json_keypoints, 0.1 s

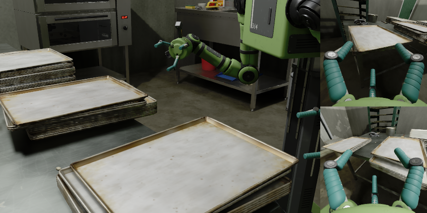R 411 -150 177, 63 77 -3, 68 -54 50, 102. L 214 419 93, 100 -4 -5, -1 -84 54, 102. Camera 696 1010 429, -20 -91 -36, -98 22 0
{"right": {"points": [335.3, -242.6, 180.6, 369.6, -117.1, 146.5, 452.5, -182.2, 207.0]}, "left": {"points": [94.1, 423.6, 98.7, 213.4, 367.8, 126.1, 214.4, 470.1, 60.1]}}

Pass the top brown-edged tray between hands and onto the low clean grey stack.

{"done": true}
